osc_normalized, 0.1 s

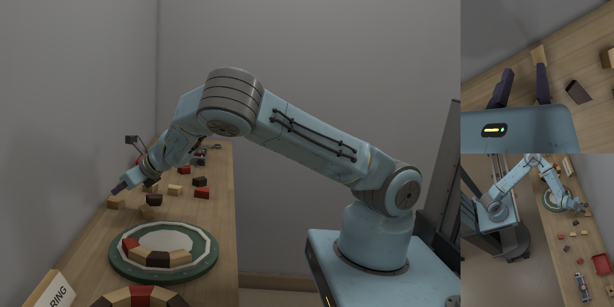R 670 -185 926, 71 -23 -66, -30 -95 1, 40. Camera 426 729 1315, -3 -96 -29, -100 1 8

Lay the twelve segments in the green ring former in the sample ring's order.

[0.012, -0.028, -0.023, 0.006, -0.012, 0.028, -0.11]
